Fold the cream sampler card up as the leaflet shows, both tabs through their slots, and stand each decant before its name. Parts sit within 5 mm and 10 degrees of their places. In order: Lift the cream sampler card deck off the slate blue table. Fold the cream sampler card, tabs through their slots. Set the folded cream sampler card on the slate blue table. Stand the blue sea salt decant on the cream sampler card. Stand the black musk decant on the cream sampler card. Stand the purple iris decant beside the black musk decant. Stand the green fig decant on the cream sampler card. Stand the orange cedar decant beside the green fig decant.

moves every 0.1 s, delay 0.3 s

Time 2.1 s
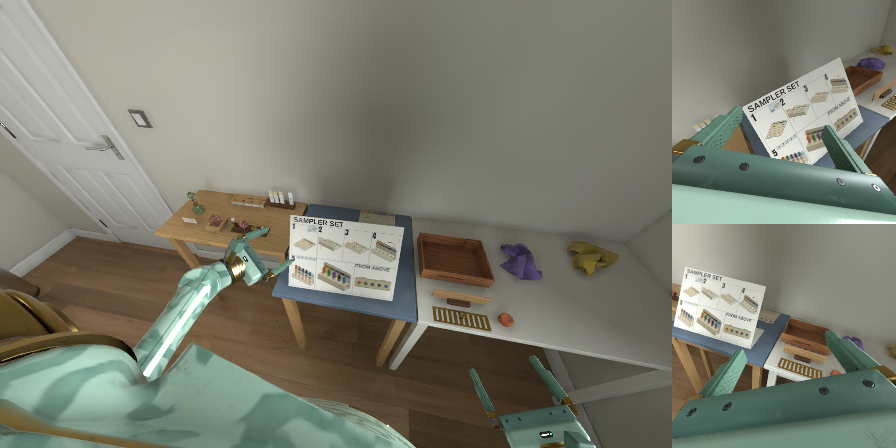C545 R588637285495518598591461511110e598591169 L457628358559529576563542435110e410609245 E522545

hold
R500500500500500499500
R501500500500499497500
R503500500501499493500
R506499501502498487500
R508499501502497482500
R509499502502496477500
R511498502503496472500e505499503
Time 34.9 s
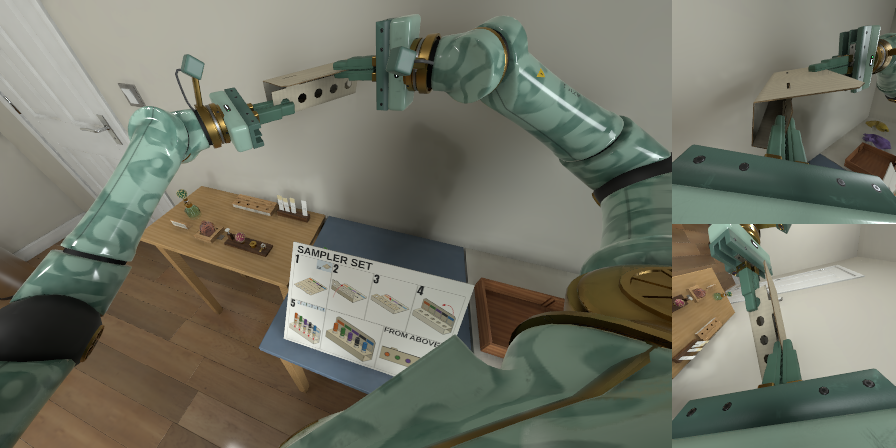C545 R499520367415512552488401502001e607545317 L478536369583497556555527421001e420564271 E472545

hold
L501498498496500498500
L502496496493501495500
L502495496492501494500
R500500499500499500500 L501496497492501495500
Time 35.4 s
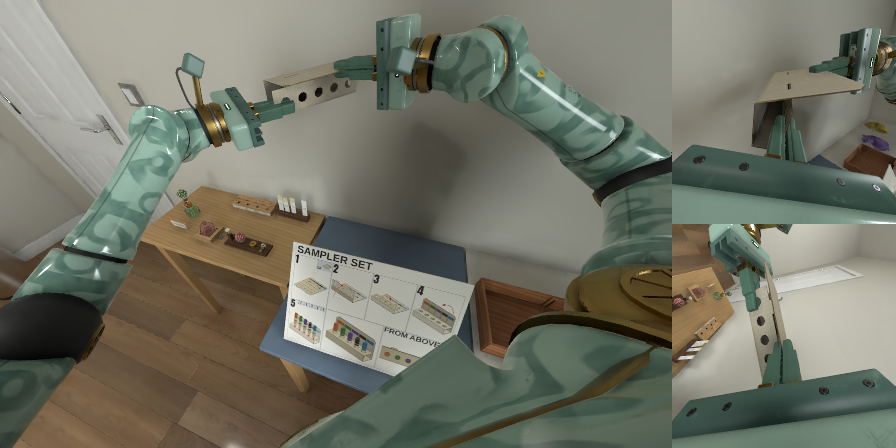C545 R499520367415512552487401503001e607545317 L478536369583497556555526421001e420564271 E472545

L500496500495500497500
L499497502498500498500
L498498502497500497500
L498498502495500496500
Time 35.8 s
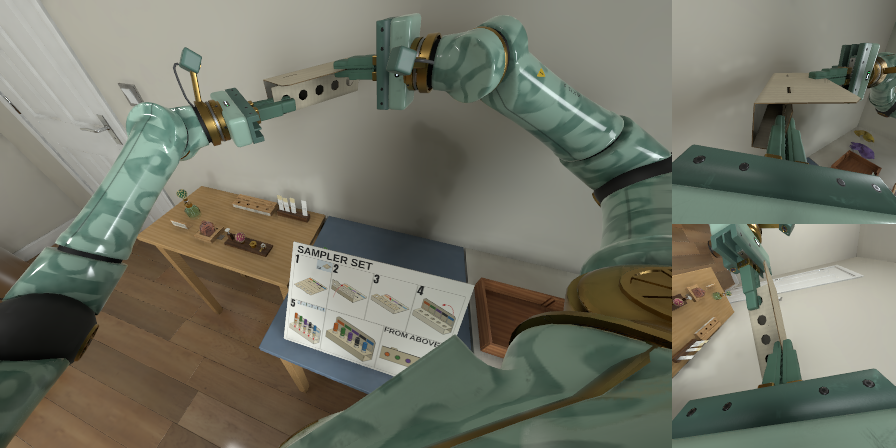C545 R499520368415512552488401502001e607545317 L479535368583497556556513418001e418563271 E472545

L498499503
L497499504
L497500504
L496500504
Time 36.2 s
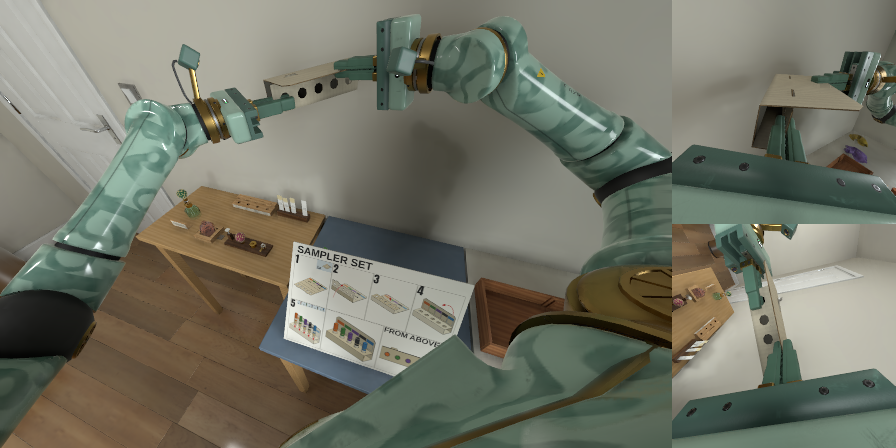C545 R499520368415512552488401502001e607545317 L479534369583497555555507417001e419562272 E472545

L497499503
L497498502498499499500
L499497499494499496500
L501496495491499493500
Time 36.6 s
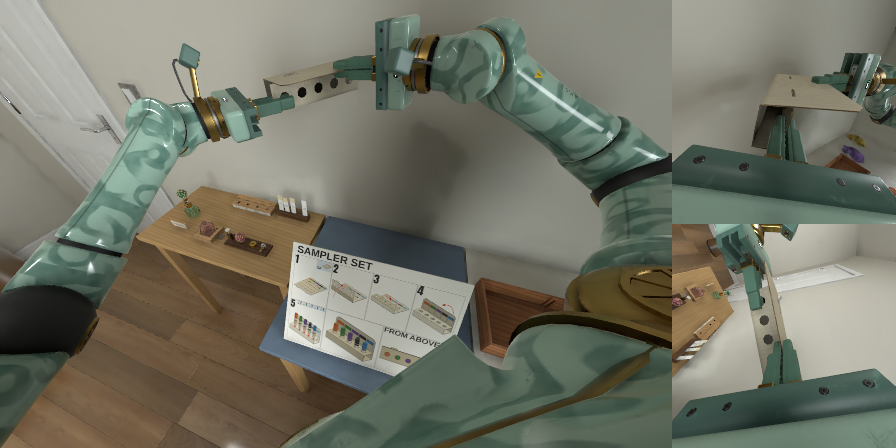C545 R499520368415512552488401502001e606546317 L478534369584497554554508416001e420561272 E472545

L502494494492499494500
L502494496495499496500
L501495497
L501497498499499498500
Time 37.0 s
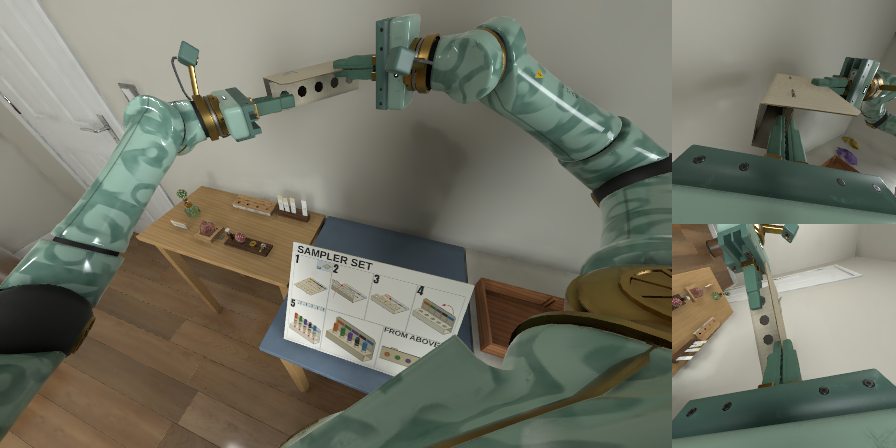C545 R499520368415511552488401502001e607545317 L479533368584497554554498416001e418561272 E472545

L501497499
hold
hold
hold
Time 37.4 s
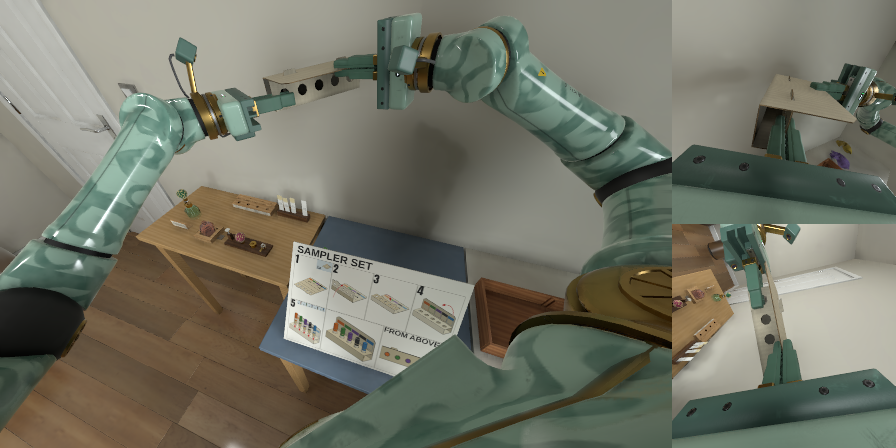C545 R499519367414511551488401502001e607545317 L479532367584498555555494416001e417561271 E472545

L501501500
L501504500500500498517
hold
hold
hold
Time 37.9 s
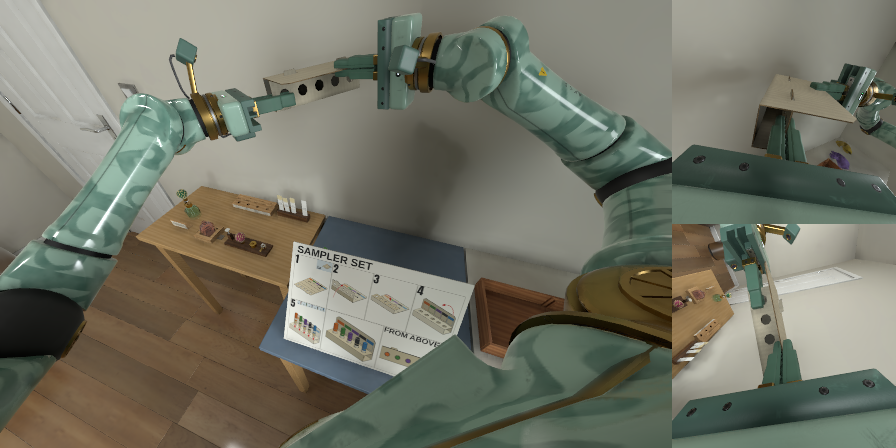C545 R499520367415512551488401503001e607545317 L479533367584497555554494416009e417561271 E472545

L499501499
L492501494
L484501489
L478501486
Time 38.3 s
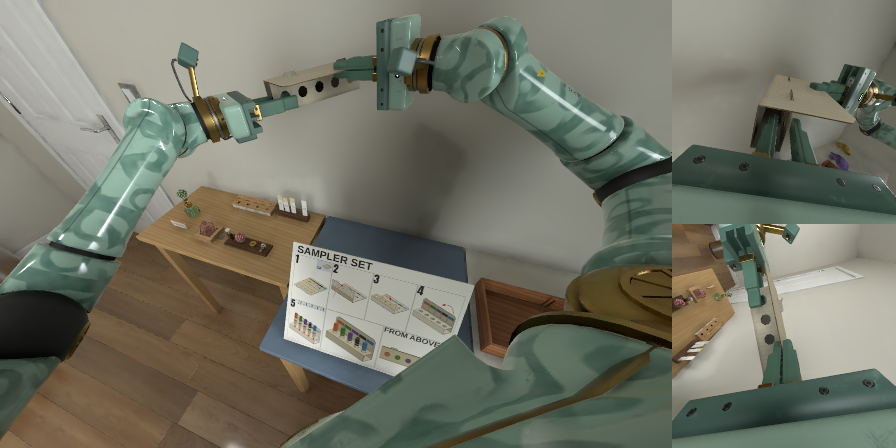C545 R499520367415512551487401503001e607545317 L479533367584496555554493416018e417562271 E472545

L476501485500500501532
L471505486501500501500
R501499500499501500500 L468510488501501501500
R502499499495505502500 L472513493502501502500
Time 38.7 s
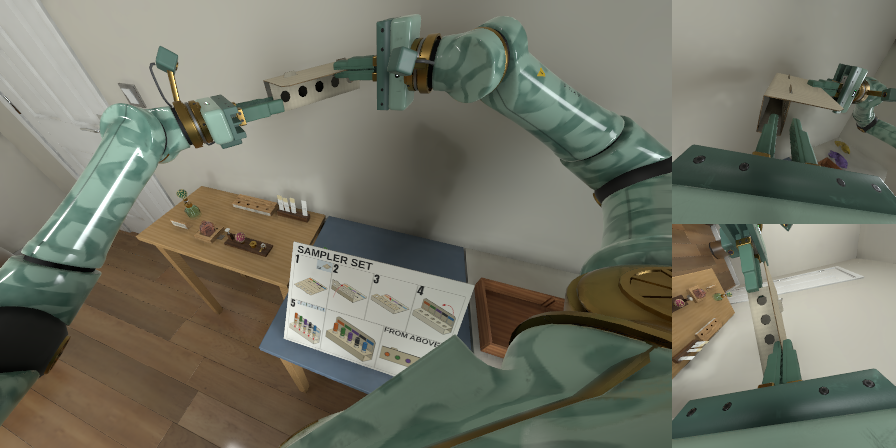C545 R499520367415512551487401502001e607545317 L471534362583497555555493417020e410565266 E472545

R505499497489509504500 L479513499
R509499495483513505500 L489507501
R511498494479516506500 L497502500
R511498493477517507500
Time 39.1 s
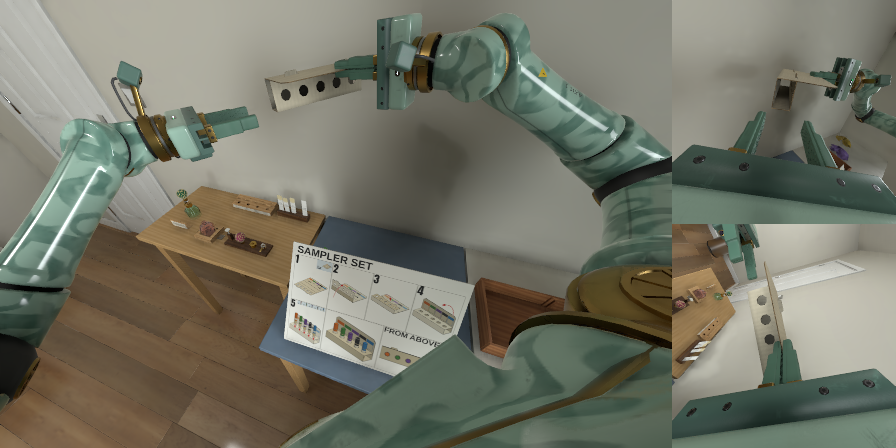C545 R500520367418514556491401512001e607545317 L459539359584497555555496416050e405568262 E472545

R511498493477517508500
R511499493477517507500
R511500492477517507500
R509499493481514506500
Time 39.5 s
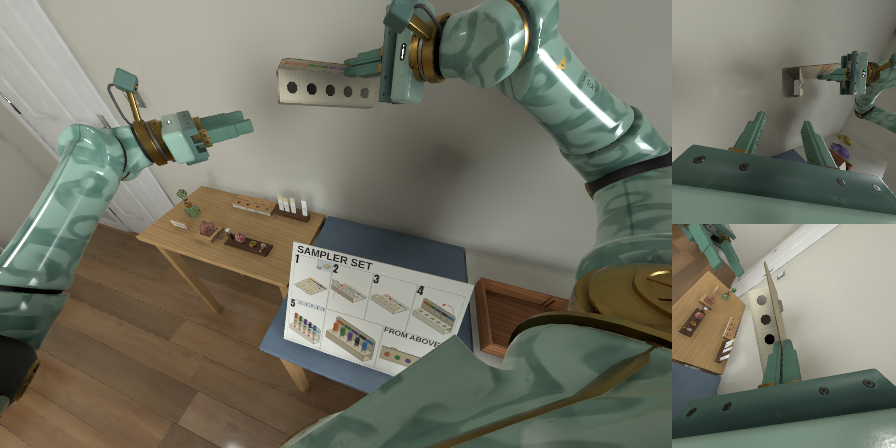C545 R505519364431527567508411544001e603543320 L458540359584497555554496416050e405568262 E472545

R506499494486511504500
R504500497492506502500
R501500498497502500500
hold
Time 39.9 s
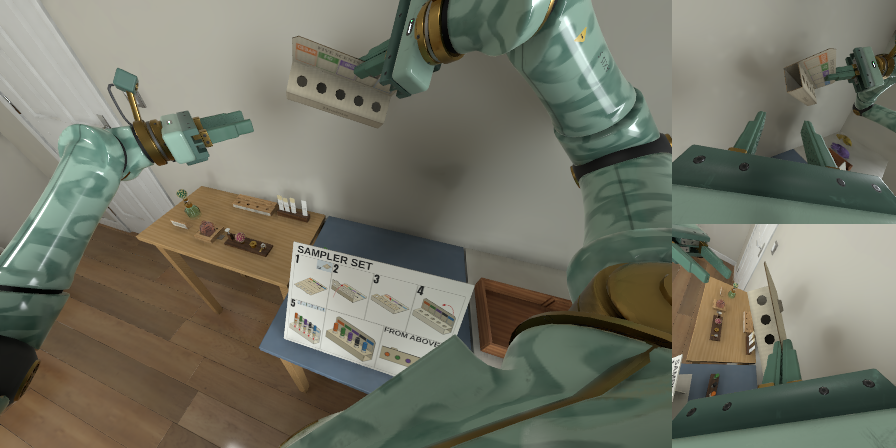C545 R509519362443542571526428564001e598540324 L458540359584497555554496416050e405568262 E472545

hold
R500499500
R500500501
R500503503499502500500
R501507506499504500500
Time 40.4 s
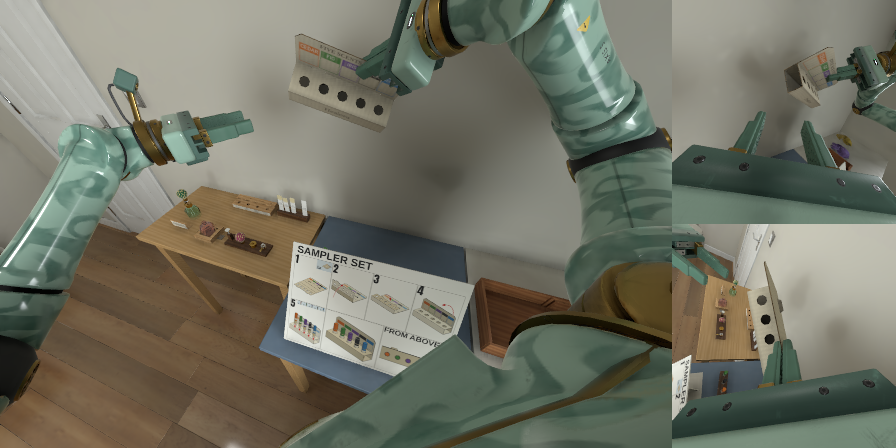C545 R509519362444544570528430566001e598539325 L458540359584497555554496416050e405568262 E472545

R501510509498506500500e499500501
R501514512497508500500e496498502
R502517515497511500500e495498503
R502521517496513500500e494497504
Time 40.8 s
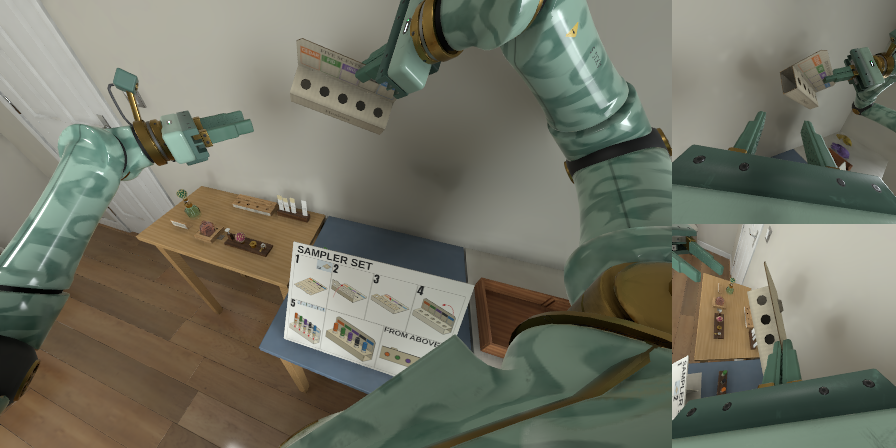C545 R509522364448545572531431566001e597539325 L458540359584497555554496416050e405568262 E472545

R503524517495515500500e490498506
R504526518495517500500e489498507
R503523514496515500500e492493505
R502516509497511500500e494488503
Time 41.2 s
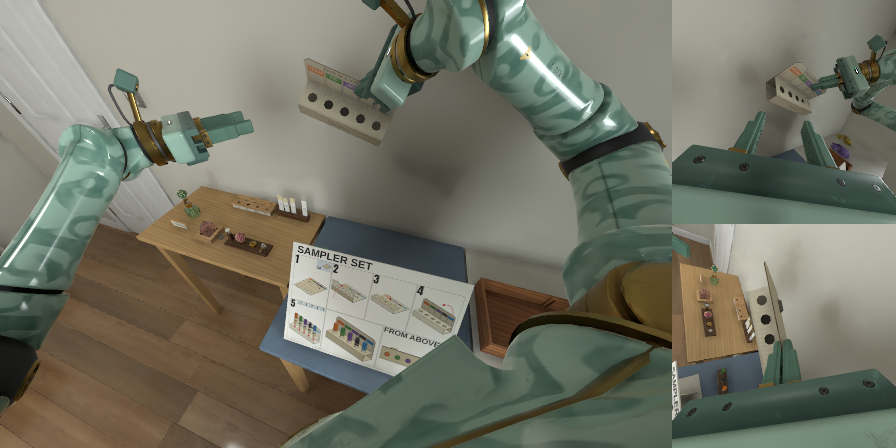C545 R510532372462550578543435563001e594539327 L458540359584497555554496416050e405568262 E472545

R503512506497509500500e497484501 L500499499
R503512505497509501500e498482500 Le500500500
R503513506498510501500e496481500
R503516508497512501500e494480501
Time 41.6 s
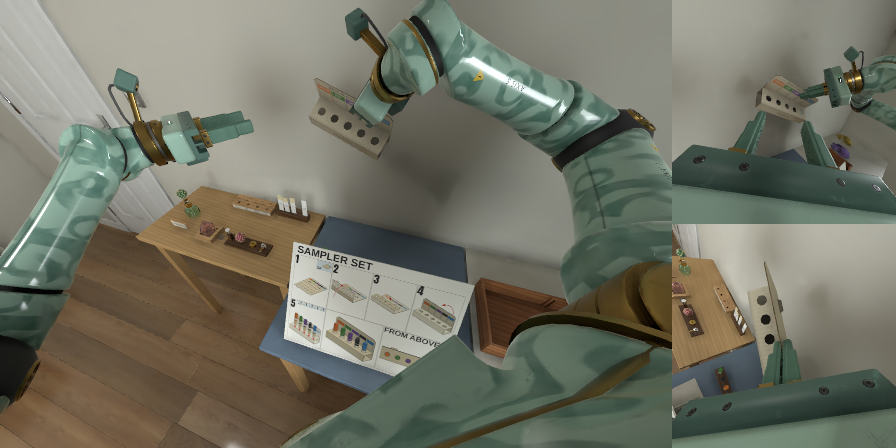C545 R511540377477555581555439557001e592534328 L458540359584497555554496416050e405568262 E472545

R504518508497514501500e490478502
R506523509496517502500e485478503
R508531511495524503500e477476506
R514546514493536505500e461482512
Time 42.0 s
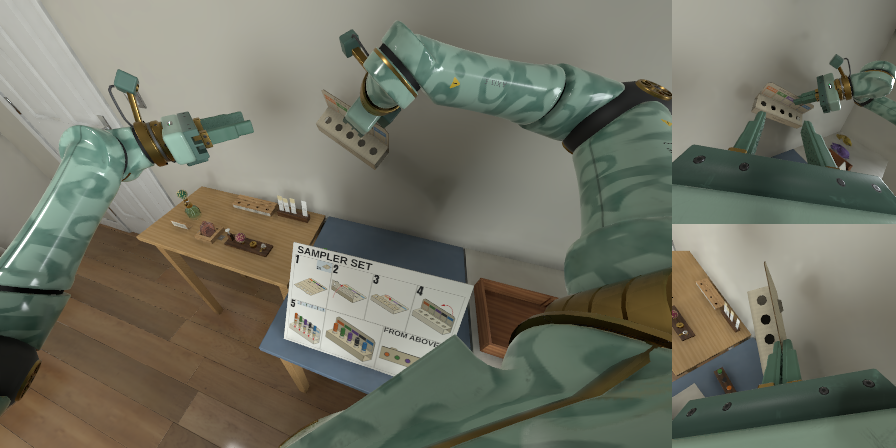C545 R512547381490558581566442549001e589525329 L458540359584497555554496416050e405568262 E472545

R518558514492548507500e451497517
R520562510493552509500e451519519
R520560505496551510500e461533516
R521558499498550510500e471541511
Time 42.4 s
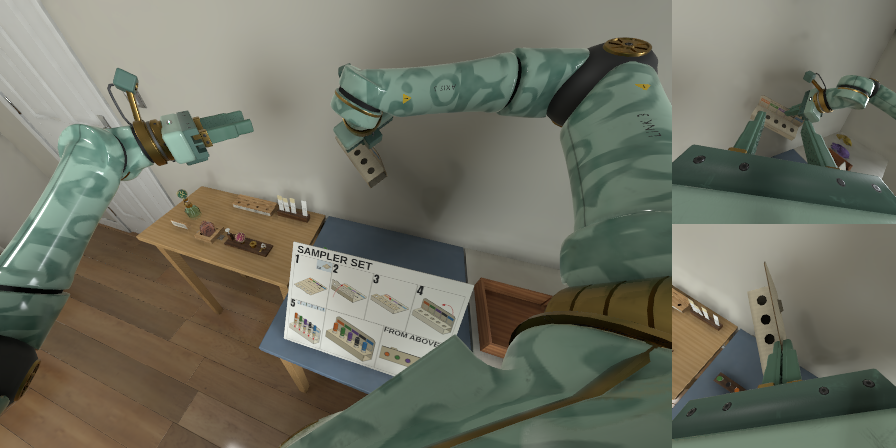C545 R518566387526566570587452514001e574519333 L458540359584497555555496416050e405568262 E472545

R521557495499550511500e478543507
R522557493502550511500
R525560490504552510500
R528560488507553510500
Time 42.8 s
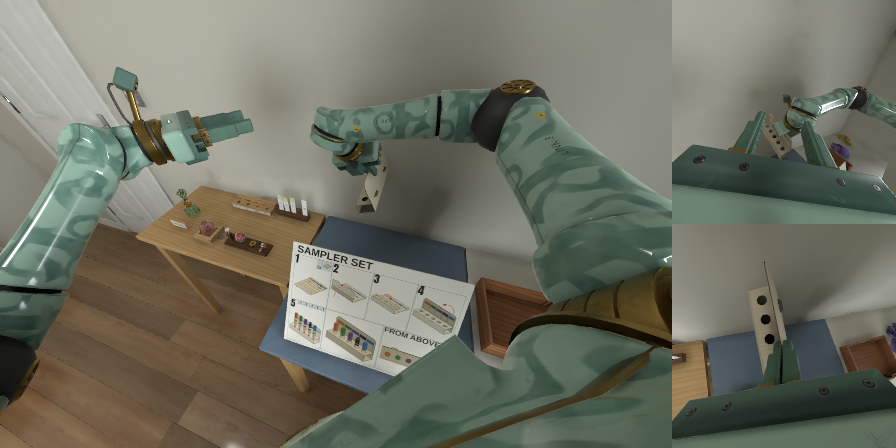C545 R527592388556576534578466448001e560535338 L458539359584497555555496416050e405568262 E472545

R528555486508549509500
R527545486508542506500e511526494
R524537487508537504500e513518495
R522532488508533503500e516516494
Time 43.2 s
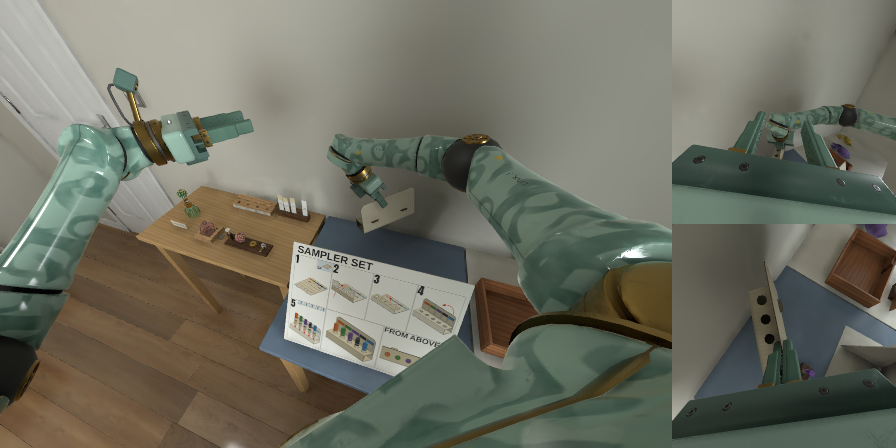C545 R538618384555584495522480405001e558553337 L458540359584497555555496416050e405568261 E472545

R522529488507530502500e517514494
R521525489507528501500e517511494
R520521489506525500500e516510494
R517517490505522500500e515508494
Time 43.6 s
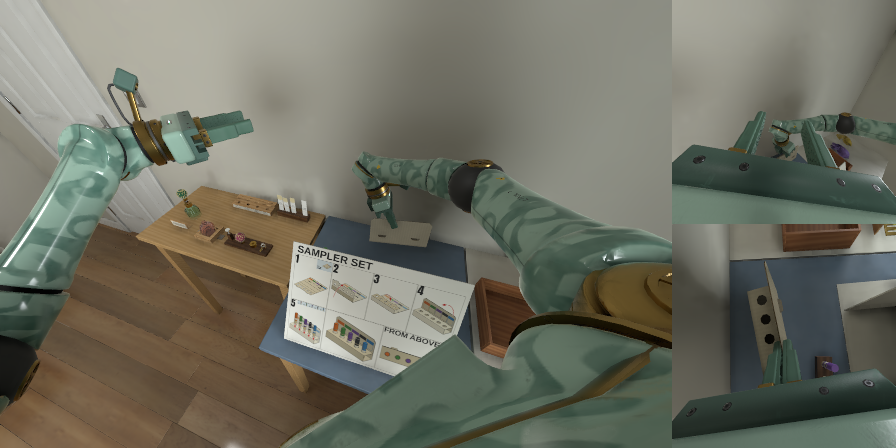C545 R548633379543588478472491405001e564561335 L458540359584497555554496416050e405568262 E472545

R514514492505519500500e513506495
R513511493504515499500e512505496
R510508494503512499500e509504497
R508506496502509500500
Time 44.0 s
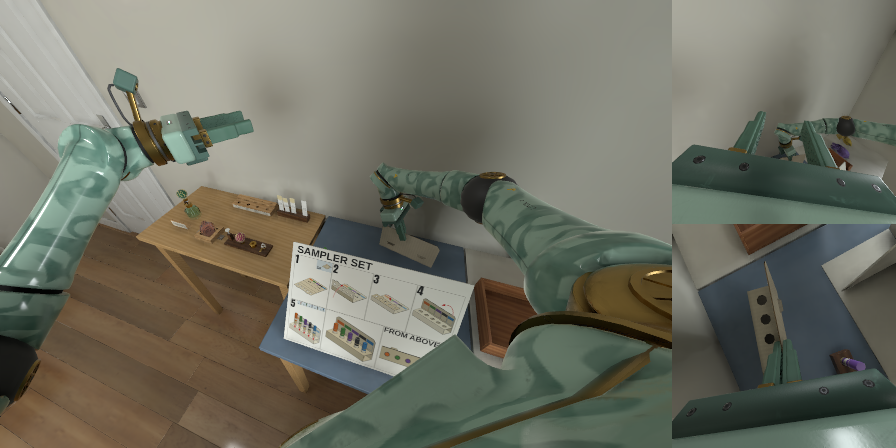C545 R556641375535590472441498420001e571565332 L458540359584497555554496416050e405568262 E472545

R504503497501505500500
R502501498500502500500
hold
hold
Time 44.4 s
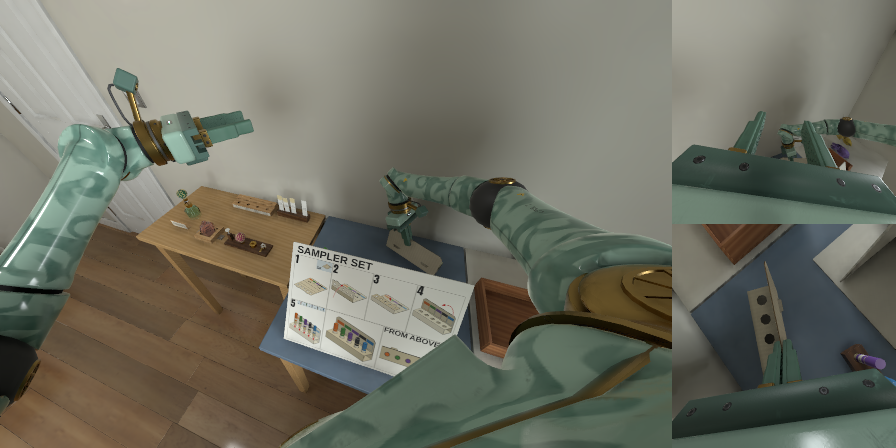C545 R559644373531590470430501429001e574566331 L458540359584497555554496416050e405568262 E472545

hold
R500501500
R500503500
R500504499
R500505499
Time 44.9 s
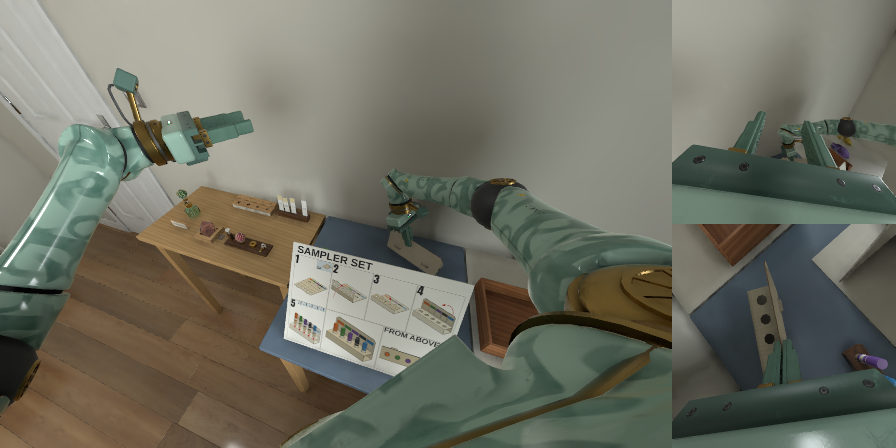C545 R560644373531590470430500429001e574566331 L458540359584497555554496416050e405568262 E472545

R500505500
R500504500
R500504500
R500505499
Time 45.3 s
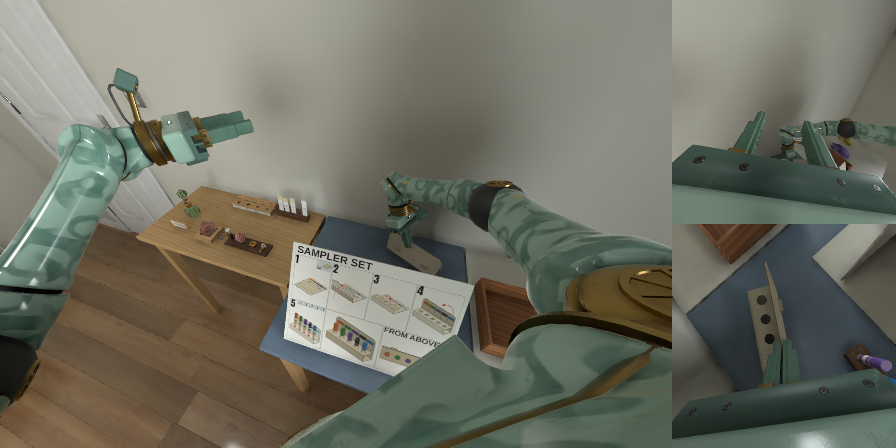C545 R560647373531590470430500429001e572567331 L458540359584497555554496416050e405568262 E472545

R500505499
R500505500
R500505500
R500505499
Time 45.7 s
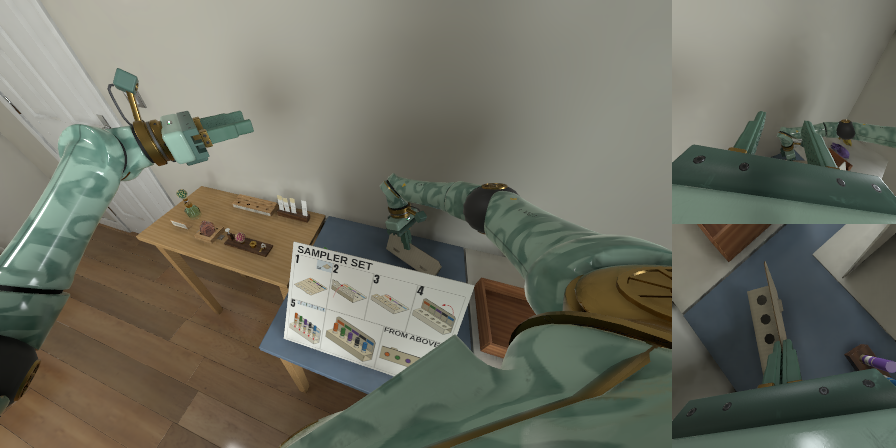C545 R560649373531590470430500429001e571569330 L458540359584497555554496416050e405568262 E472545

R500504499
R500504500
R500505500
R500505499
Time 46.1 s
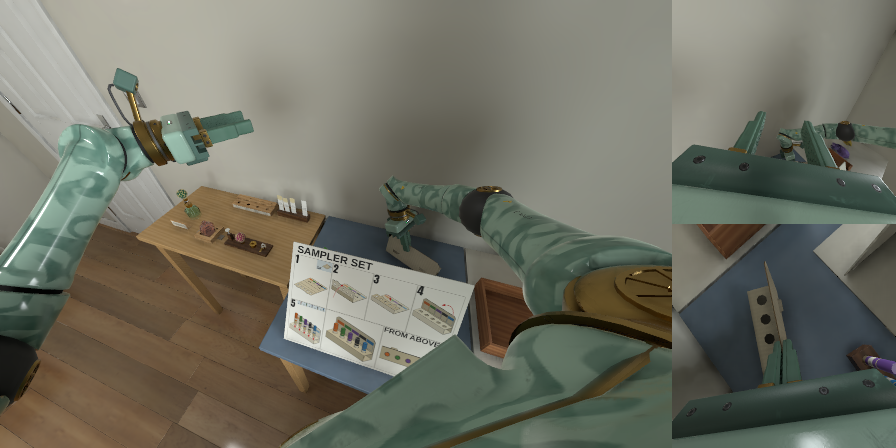C545 R560652373531590470430500429001e570570330 L458540359584497555554496416050e405568262 E472545

R500505499
R500505500
R500499499
R501498499
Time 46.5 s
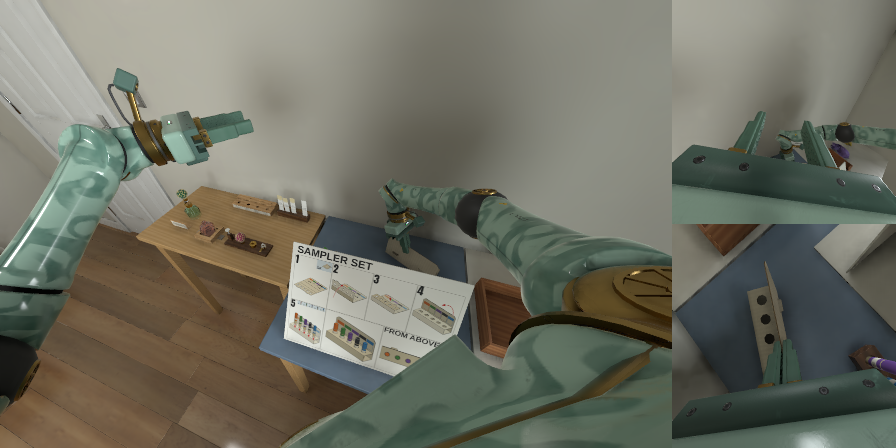C545 R559654373531590470430500429001e568571330 L458540359584497555554496416050e405568262 E472545

hold
hold
hold
hold
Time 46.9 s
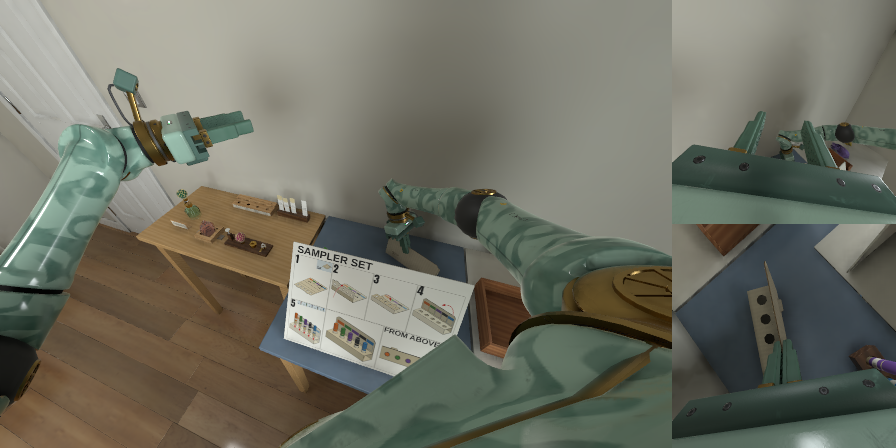C545 R559654373531590470430500429001e568571330 L458540359584497555554496416050e405568262 E472545

R500500500500500500529
hold
R500499500
hold
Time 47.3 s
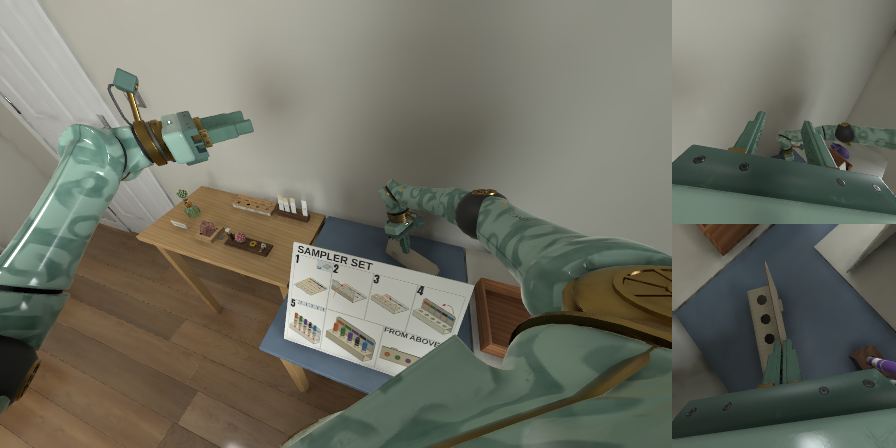C545 R560654373531590470430500429002e568571330 L458540359584497555554496416050e405568262 E472545

R500498500
R497491503
R494481506
R491473508
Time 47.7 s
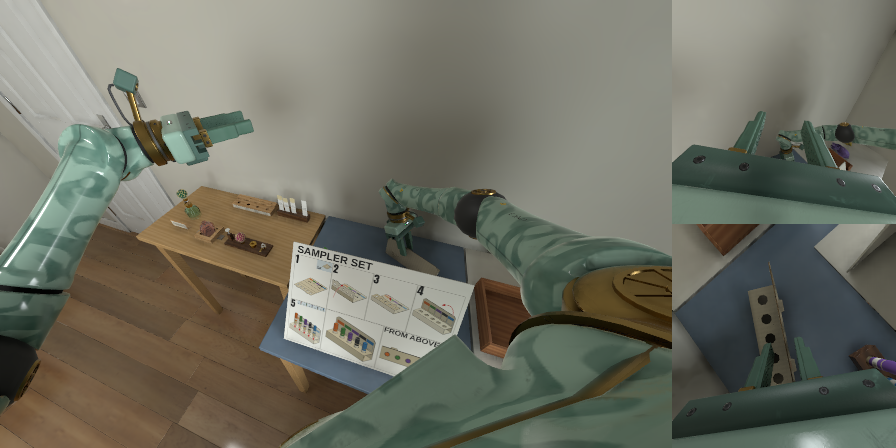C545 R559653373531590470430500429030e568571330 L458540359584497555554496416050e405568262 E472545

R490469508500497501500
R491473505498486506500
R492481501496475510500
R493489499495469512500
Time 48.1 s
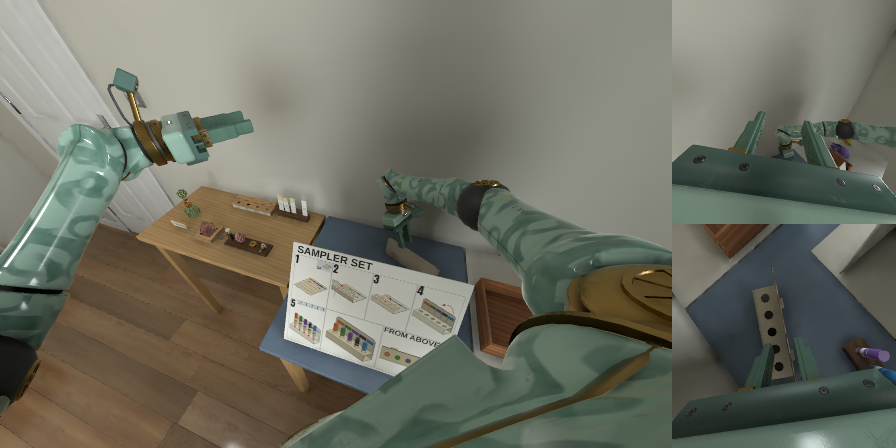C545 R556643376531590471431500428030e569565332 L458540359584497555554496416050e405568262 E472545

R493494498495467513500
R492498498496467513500
R491500497497467513500
R490502497498467512500
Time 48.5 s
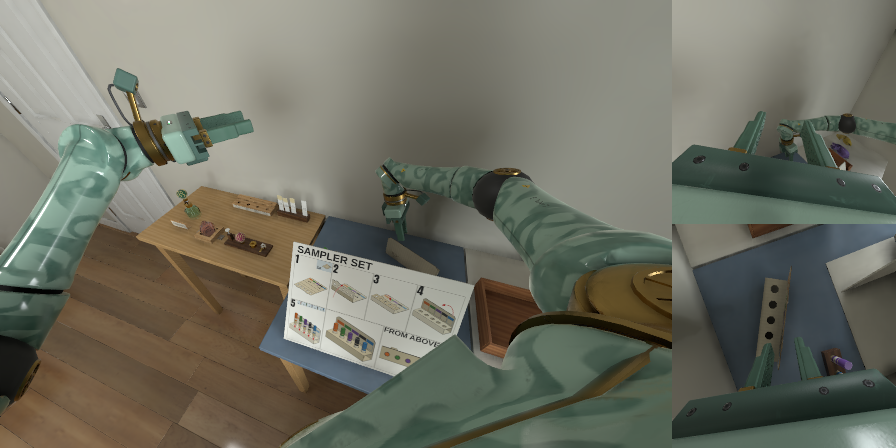C545 R553637376527594477470486406030e576561332 L458540359584497555554496416050e405568262 E472545

R490503497499467512500
R488504497500467512500
R488504497500467511500
R488505497501466510500
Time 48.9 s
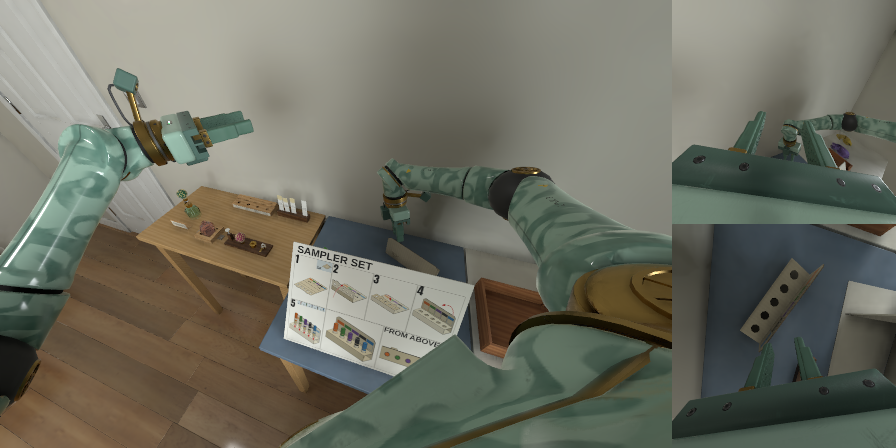C545 R548638375519597486522482404030e581560330 L458540359584497555554496416050e405568262 E472545

R487505497502466510500
R486506497503466510500
R486506496504466510500
R485505496505466510500
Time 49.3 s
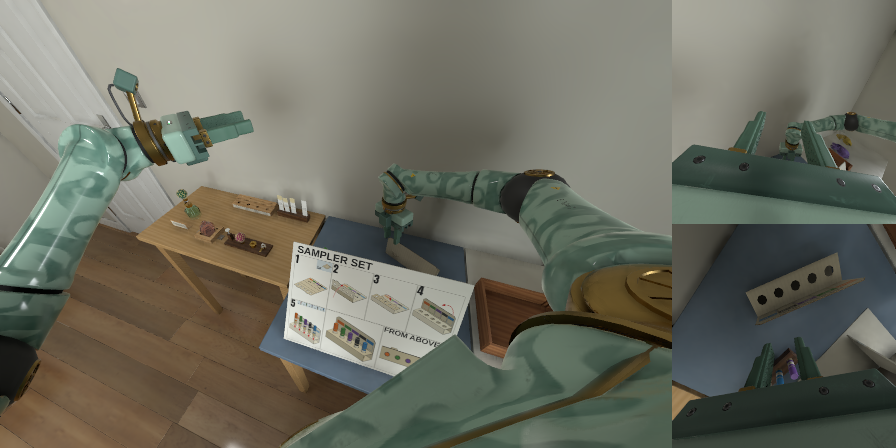C545 R543640374508600495569490428030e585560328 L458540359584497555554496416050e405568262 E472545

R485504496506467509500
R485504495507467508500
R484504495508466508500
R483503495509467508500
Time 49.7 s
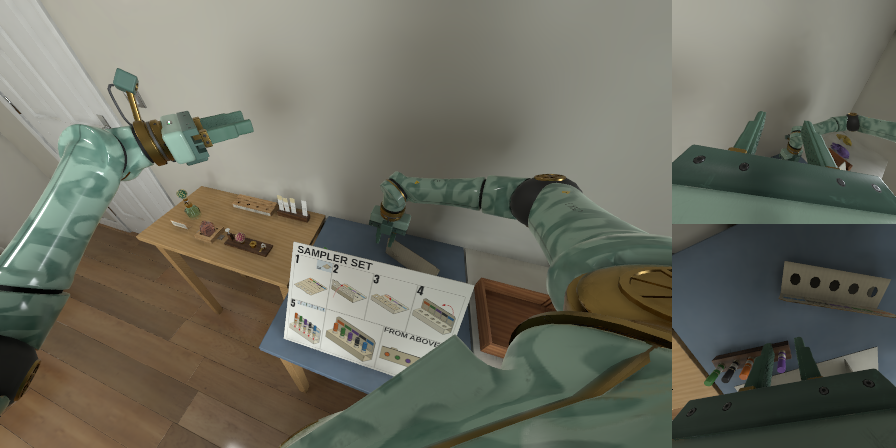C545 R536643373495600503596506472030e589561326 L458540359584497555554496416050e405568262 E472545

R483502495510467507500
R483502494512467506500
R483501493513468507500
R484499492513468506500
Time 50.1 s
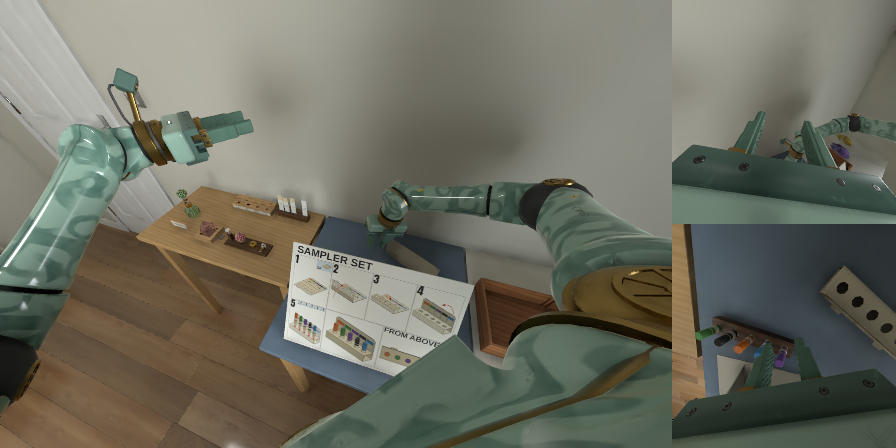C545 R529644370481598510596516524030e592562324 L458540359584497555554496416050e405568262 E472545

R483497493514468506500
R483497492515470505500
R485496492515472505500
R488496493513478504500
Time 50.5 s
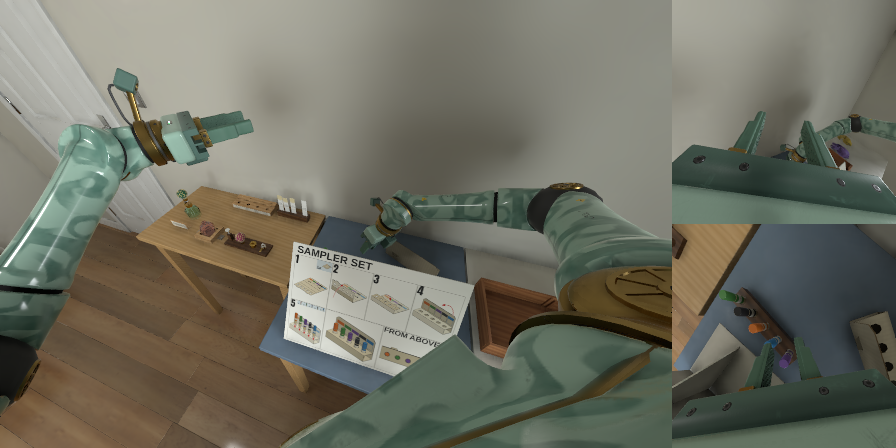C545 R521644367465592517570514570030e595562322 L458540359584497555554496416050e405568262 E472545

R491497495509485503500
R495498497505491502500
R498499499502496501500
R499499499501499500500
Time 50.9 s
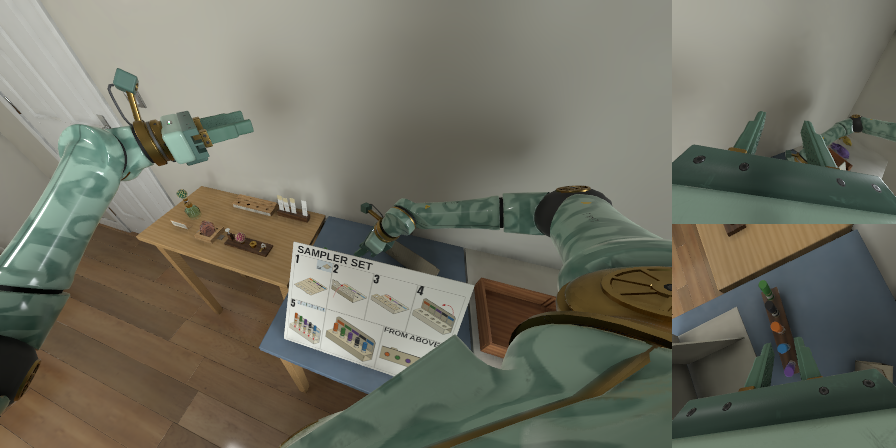C545 R516643364454586520543501590030e597563321 L458540359584497555554496416050e405568262 E472545

hold
hold
hold
R500510499
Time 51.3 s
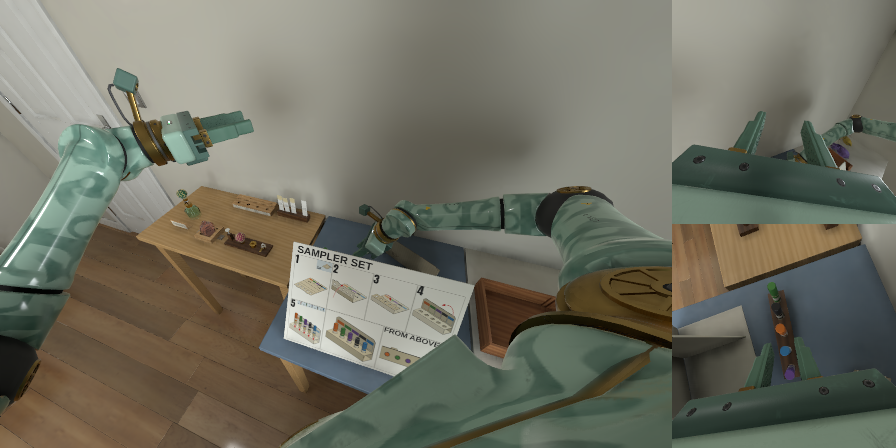C545 R515642364453586521539499592030e597563320 L458540359584497555554496416050e405568262 E472545

R500520498e493507502
R499524497500499500500
R500523498
R500522498
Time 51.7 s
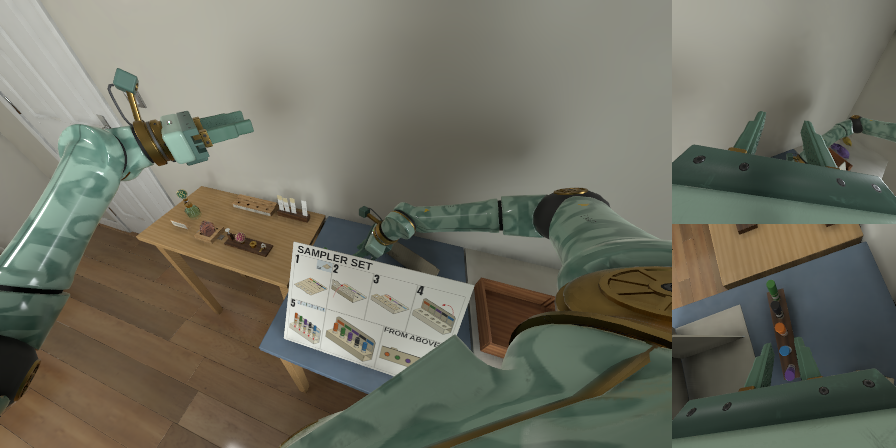C545 R515648364453586520539500592030e596564321 L458540359584497555554496416050e405568262 E472545

R501518499
R501511499
hold
hold
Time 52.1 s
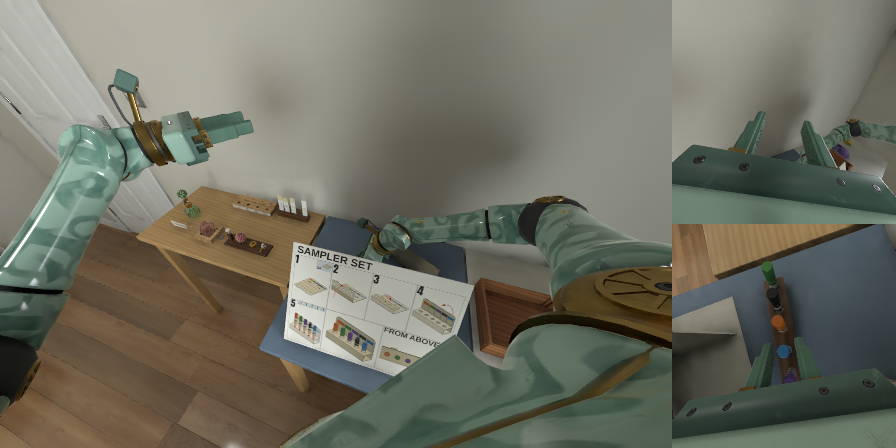C545 R515657363453586520538500592030e592569321 L458540359584497555554496416050e405568262 E472545

R500499499500500500492
hold
R500499500500500500492
R500499500500500500492
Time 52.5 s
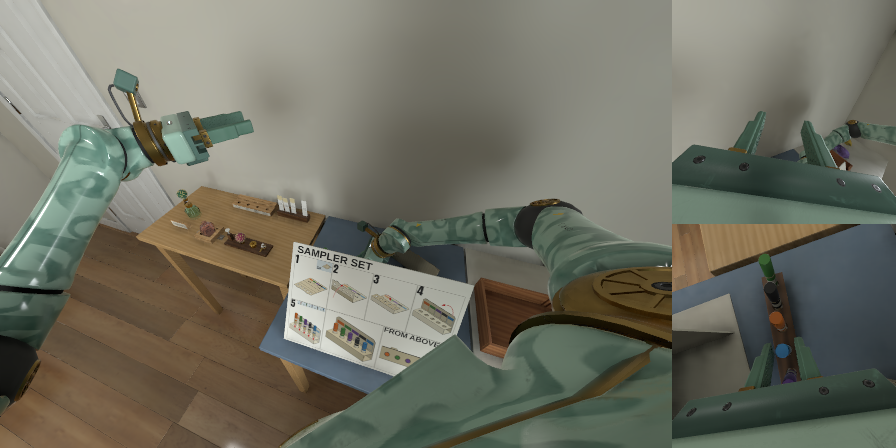C545 R515657363453586520538500592025e592570321 L458540359584497555554496416050e405568262 E472545

R500500500500500500493
hold
R500498499500500500493
R500489499
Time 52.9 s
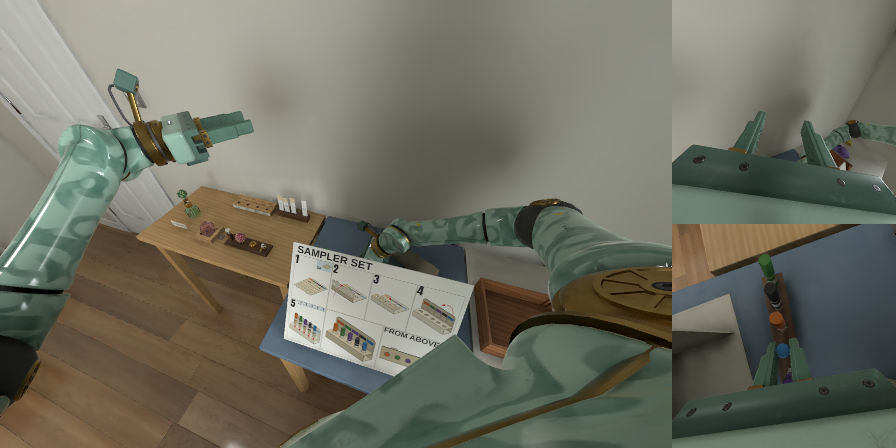C545 R515657363453586520538500592016e592570321 L458540359584497555554496416050e405568262 E472545

R500478500
R500468500
R499462500
R500456500
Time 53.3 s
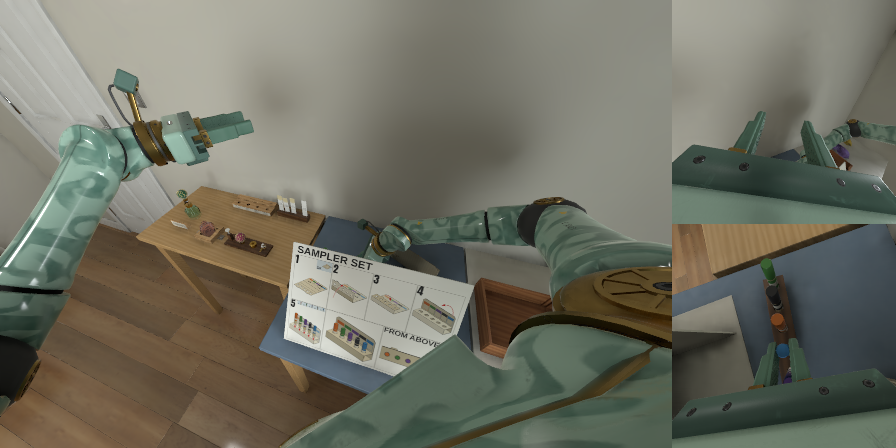C545 R515651363453586520539500592015e594567321 L458540359584497555554496416050e405568262 E472545

R503453502500501500500
R514461510500504500500
R527474518499507500500
R537487524499510500500
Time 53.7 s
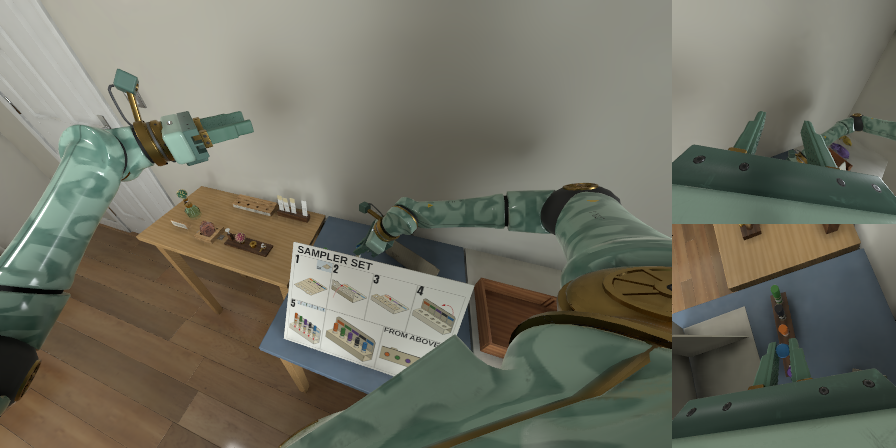C545 R516634364453586521539499592015e600559320 L458540359584497555554496416050e405568262 E472545

R542495528500511500500
R544499529501512500500
R544499528501512500500
R544499528500512500500
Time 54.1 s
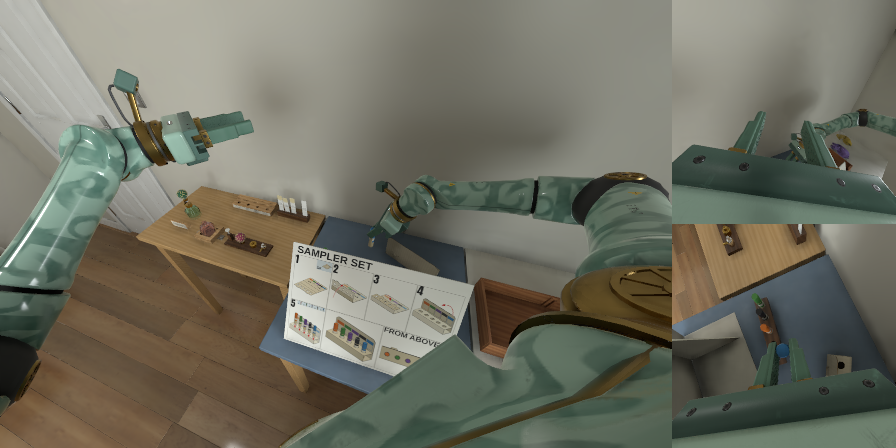C545 R530627374456586526551500586015e606553316 L458540359584497555554496416050e405568262 E472545

R543501527500512500500
R533511521501509500500
R522523513501507499500
R510531505e492510506
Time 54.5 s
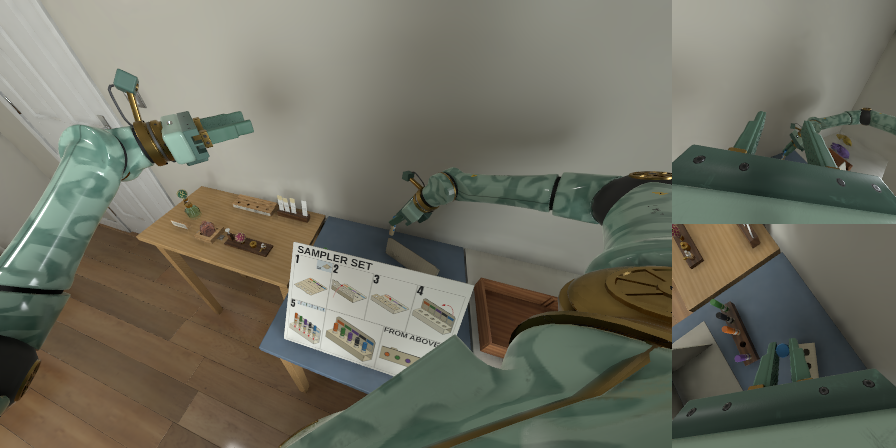C545 R549627386461586534566501575015e609551314 L458540359584497555554496416050e405568262 E472545

R501535498e490512507
R496531496
R497525496
R498515497
